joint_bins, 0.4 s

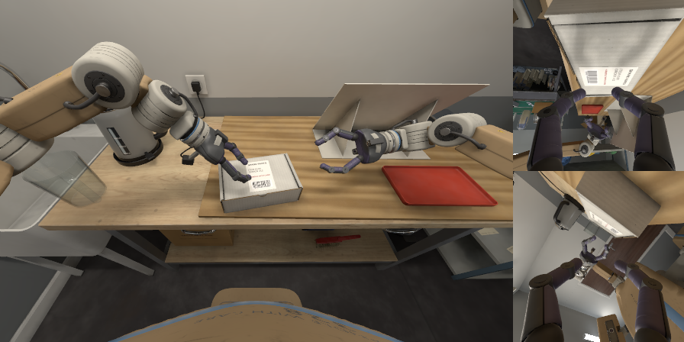R joints 75 51 -78 76 -44 62 -79, 443 -181 167, -7 98 -19, -83 -16 -53, 49, tips 0 -33 146, 0 33 147. L joints 89 27 -71 104 -71 3 -1, 411 30 144, 11 -59 -80, 98 19 0, 39, tips 0 28 146, 0 -27 146. Torso joints 515. Base. Head 0 48. Camera 100 -1 483, 66 0 -75, 0 -100 0

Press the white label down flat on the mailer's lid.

128 128 127 127 128 128 127 100 128 128 128 128 128 128 151 172 119 154 134 161 128 82 128 128 128 128 128 128 129 128 128 128 128 128
